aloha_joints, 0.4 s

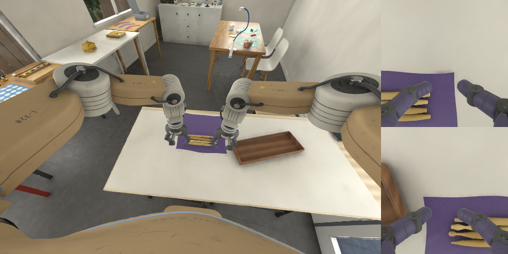R joints 88 4 -110 72 -70 3 70, 418 -111 54, 0 0 -100, 1 100 0, 32, tips 0 -24 146, 0 24 147. L joints 87 1 -108 69 -72 3 68, 418 96 54, 0 0 -100, 1 100 0, 31, tips 0 24 146, 0 -24 146. Torso joints 613. Base. Camera 94 7 598, 62 6 -78, 9 -100 0
[1.516, 0.019, -1.888, 1.198, -1.250, 0.059, 1.185, 0.25, 0.000, 0.024, 0.146, 0.000, -0.024, 0.146, 1.535, 0.066, -1.915, 1.265, -1.225, 0.058, 1.225, 0.25, 0.000, -0.024, 0.146, 0.000, 0.024, 0.147, 0.613, 0.000, 0.000, 0.000]

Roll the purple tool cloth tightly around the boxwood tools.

[1.445, -0.080, -1.949, 1.006, -1.188, 0.079, 1.097, 0.25, 0.000, 0.024, 0.146, 0.000, -0.024, 0.146, 1.466, 0.040, -1.956, 1.174, -1.166, 0.040, 1.164, 0.25, 0.000, -0.024, 0.146, 0.000, 0.024, 0.146, 0.613, 0.000, 0.000, 0.000]
